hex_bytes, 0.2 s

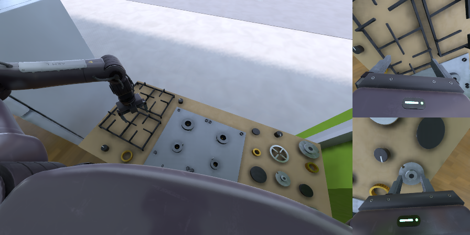R 423 629 -154, 0 100 0, 10 0 -99, 49. L -216 546 354, 0 100 0, 84 0 54, 110. Base. Head 10 58. Camera 1532, 0 85 53, 100 0 0

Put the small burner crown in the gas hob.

80D80D89A8008008008F07FD8037FF800800800000800800800800800
